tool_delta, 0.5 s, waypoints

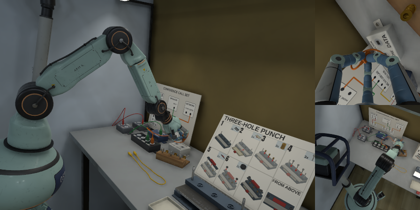R 160 441 1175, 58 70 42, -77 31 56, 8, tips 0 -14 145, 5 3 141, -13 9 146. Base. Camera 539, 2 23 97, 100 -7 0

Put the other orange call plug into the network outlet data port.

R509503508499501493492t500507497i501501500m507490495 B500500500
